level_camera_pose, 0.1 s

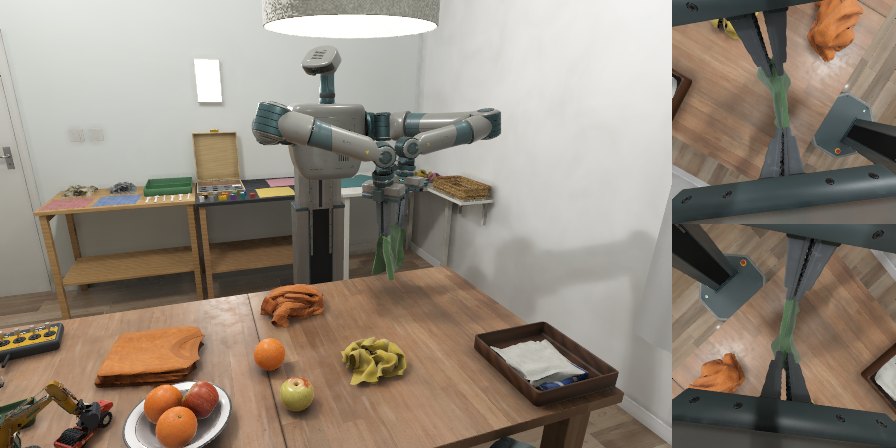R 158 449 1266, 7 99 10, 84 0 -54, 8. L 223 449 1364, -7 99 -9, -83 -1 55, 3. Base. Camera 712, 0 32 95, 100 0 0
R540612567507599510584500446008 L556612591493599491417499555003 B500500500

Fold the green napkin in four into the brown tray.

R538609566508599509574500433006 L557609588492599491427500568004
